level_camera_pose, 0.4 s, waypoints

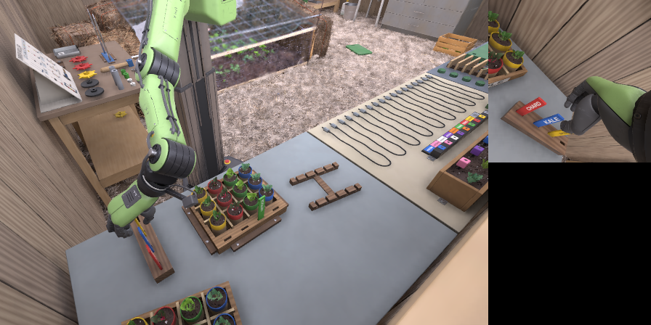R -261 508 318, -21 95 22, -82 -5 -57, 28, tips 15 25 125, 24 68 126, 6 69 125, -10 40 66. Base. Camera 1485, -1 69 72, 100 2 0
R435627329479595522418495443028t500500500i500500500m500500500r500500500 B500500500

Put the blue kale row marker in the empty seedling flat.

R435632330479596521419495441016t500508499i500494500m500494500
